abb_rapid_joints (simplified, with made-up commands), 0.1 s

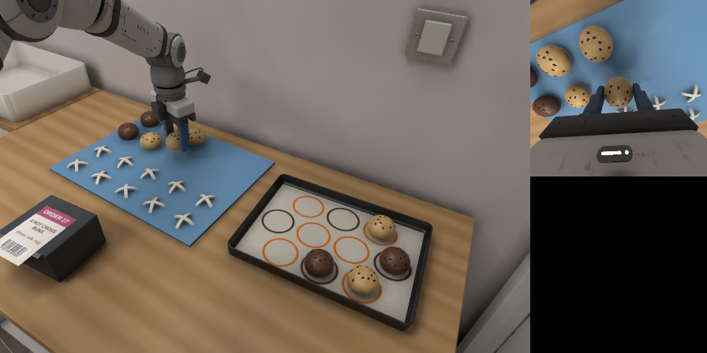R joints -15 59 65 0 56 31, 726 181 60, 0 0 -100, -26 -96 1, 50. Torso joints 556. Base. Camera 182 -363 558, 68 37 -63, 50 -86 4
MoveAbsJ [-15.3,59.2,64.8,-0.2,56.3,30.6], v10, fine, tool0;
g_MoveTo 50.5;
Set_torso [556.5];
Set_base [0.0,0.0,0.0];

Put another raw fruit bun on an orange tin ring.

MoveAbsJ [-11.6,55.4,69.0,-0.2,56.0,28.0], v300, fine, tool0;
g_MoveTo 47.5;
